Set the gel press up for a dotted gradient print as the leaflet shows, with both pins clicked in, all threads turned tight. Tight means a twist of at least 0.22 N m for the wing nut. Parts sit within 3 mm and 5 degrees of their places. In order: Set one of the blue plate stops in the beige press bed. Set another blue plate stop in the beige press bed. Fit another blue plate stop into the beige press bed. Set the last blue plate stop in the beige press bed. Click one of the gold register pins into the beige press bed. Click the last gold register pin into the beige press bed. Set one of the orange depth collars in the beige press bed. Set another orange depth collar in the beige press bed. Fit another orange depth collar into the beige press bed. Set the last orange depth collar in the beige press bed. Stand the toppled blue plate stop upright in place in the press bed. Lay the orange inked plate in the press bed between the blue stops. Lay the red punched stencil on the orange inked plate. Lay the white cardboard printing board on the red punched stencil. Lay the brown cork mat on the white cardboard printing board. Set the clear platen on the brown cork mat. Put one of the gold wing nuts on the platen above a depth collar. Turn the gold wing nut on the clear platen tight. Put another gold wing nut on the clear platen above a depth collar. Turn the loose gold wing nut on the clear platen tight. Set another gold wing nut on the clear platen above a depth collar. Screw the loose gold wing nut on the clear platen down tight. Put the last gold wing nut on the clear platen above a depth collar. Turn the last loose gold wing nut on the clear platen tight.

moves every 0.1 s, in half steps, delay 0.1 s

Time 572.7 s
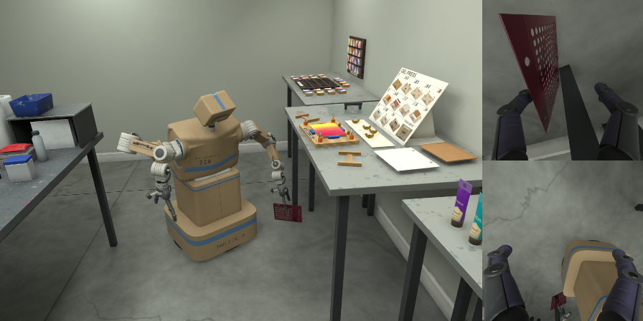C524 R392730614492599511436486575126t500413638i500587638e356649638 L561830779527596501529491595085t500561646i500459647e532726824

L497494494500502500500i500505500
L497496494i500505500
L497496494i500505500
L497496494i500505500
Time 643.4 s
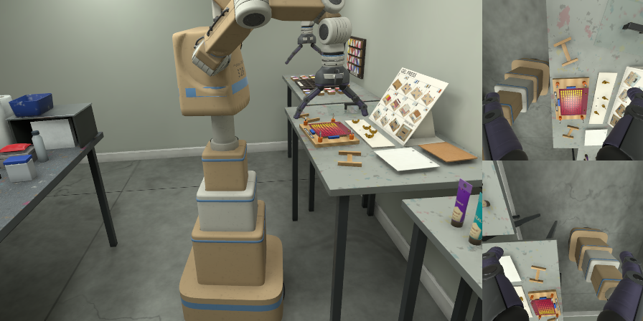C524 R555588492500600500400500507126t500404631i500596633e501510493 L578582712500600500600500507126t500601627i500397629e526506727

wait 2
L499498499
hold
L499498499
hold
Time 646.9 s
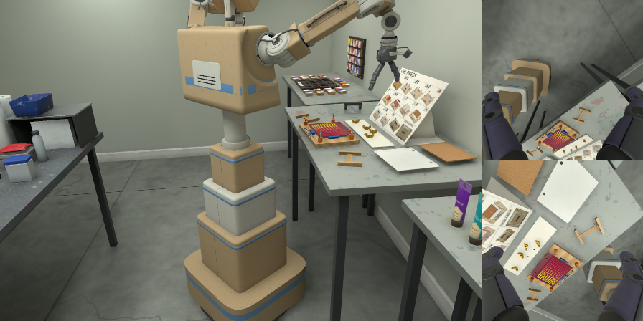C524 R631590587500600499422499438126t500404631i500596633e592511551 L491582761500600500565500576126t500601627i500397629e444506735

R529578451500532500500
R530582446501534499500
R532584445500534497500e519564479
R530582446500534497500e519568485
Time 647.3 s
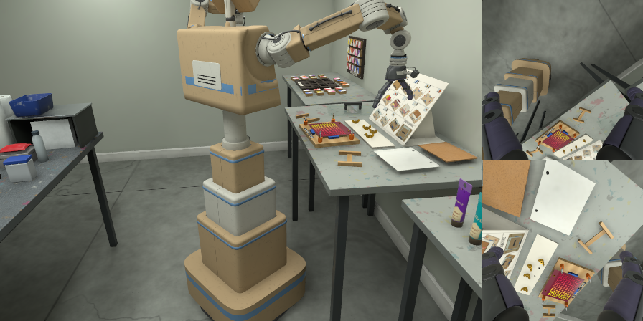C524 R638607577499600500410499457126t500404631i500596633e596520546 L492582761500600500565500576126t500601627i500397629e444506735

R530584446500534497500e518570492
R531584449501532499500e514566497
R528586452501530499500e513568507
R521588462500524497500e510572510
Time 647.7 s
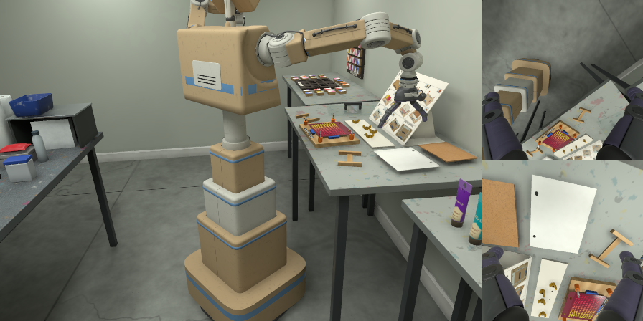C524 R644625567499600500402499479126t500404631i500596633e599534544 L492582760500600500565500576126t500601627i500397629e444506735

R513588474499518499500
R505572486
R501552496
R497526500500500497500
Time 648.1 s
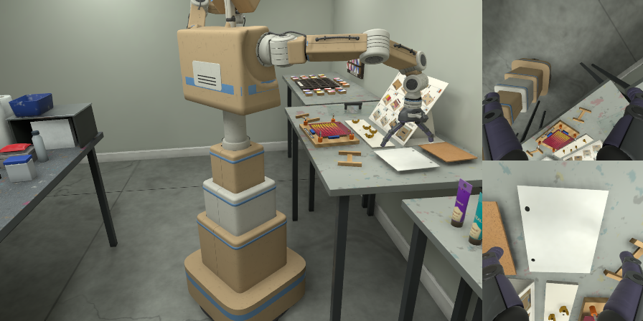C524 R647642562499600499401499490126t500404631i500596633e601547546 L492582760500600500565500576126t500601627i500397629e444506735

hold
hold
hold
hold
hold
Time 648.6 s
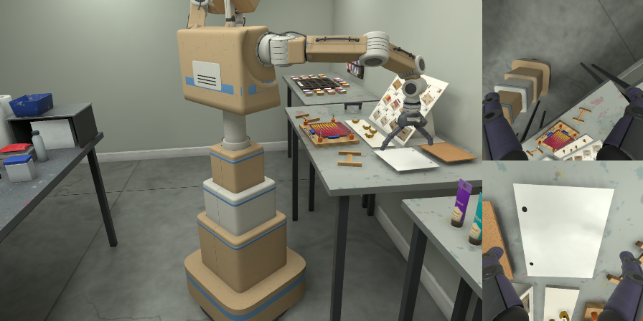C524 R647644562500600499401500490126t500404631i500596633e601549546 L492582760500600500565500576126t500601627i500397629e444506735

R497494500
R497494503
hold
R497496500
hold
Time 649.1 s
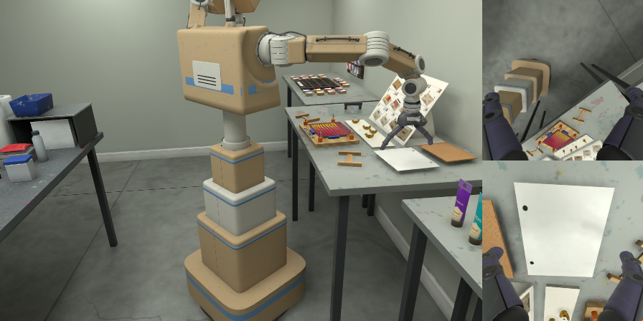C524 R647644562500600499401500490126t500404631i500596633e601548547 L492582760500600500565500576126t500601627i500397629e444506735

hold
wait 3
R499518501503502500500
R499540501
R497552500
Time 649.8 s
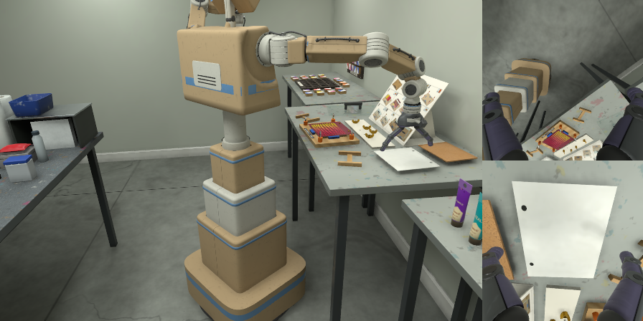C524 R648647563500600500400500490126t500404631i500596633e601549547 L492582760500600500565500576126t500601627i500397629e444506735

R497548500
R497540500
R497534500
R497518500
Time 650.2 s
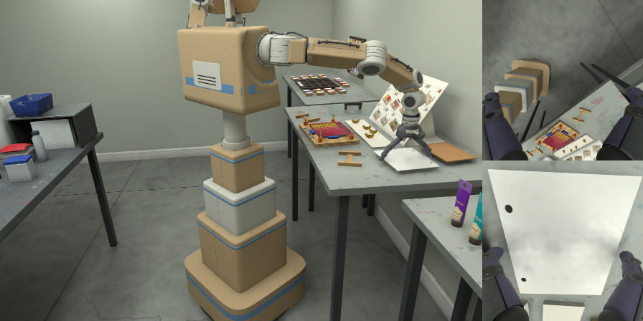C524 R648657563500600500400500491126t500404631i500596633e602556551 L492582760500600500565500576126t500601627i500397629e444506735

hold
hold
R497496500
Rt500505504i500495503
hold
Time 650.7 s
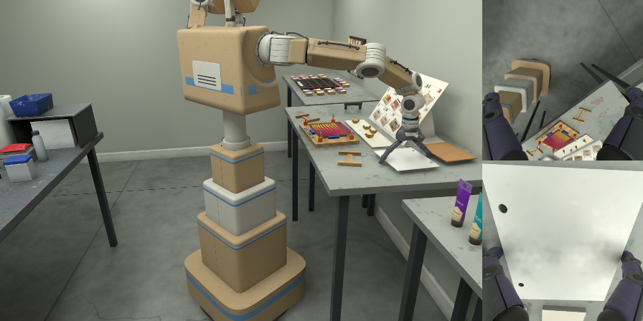C524 R648659563500600500400500490126t500404631i500596633e602558552 L492582760500600500565500576126t500601627i500397629e444506735

Ri500495503
Rt500504503i500495503
Rt500506504i500489506
Rt500524511i500461514
R496498499t500542513i500432511
